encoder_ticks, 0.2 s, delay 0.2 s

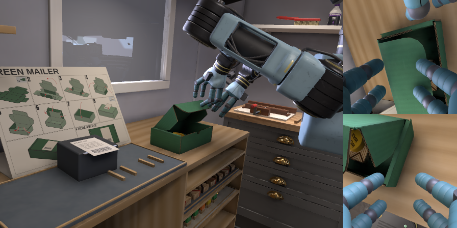R joints 98 69 -96 129 -99 59 -41, 464 -159 1007, 42 34 -84, 30 -92 -23, 35, tips 19 -25 131, 19 25 131, -19 25 131, -19 -25 131. L joints 117 14 -103 103 -96 69 -106, 487 -55 1064, 49 -16 -86, -81 26 -52, 36, tips 19 26 131, 19 -26 131, -19 -25 131, -19 25 131. Torso joints 691. Base. Camera 6 844 1226, 55 -80 -22, -81 -58 8
3167,2830,955,3515,917,2721,1580,35,19,-25,131,19,25,131,-19,25,131,-19,-25,131,3376,2212,880,3217,955,2827,840,36,19,26,131,19,-26,131,-19,-25,131,-19,25,131,691,0,0,2048

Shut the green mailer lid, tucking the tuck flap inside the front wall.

3084,2653,976,3067,1329,2752,1370,35,19,-26,131,19,25,131,-19,24,131,-19,-25,131,3377,2209,875,3224,944,2829,864,36,19,26,131,19,-27,131,-19,-26,131,-19,27,131,691,0,0,2048
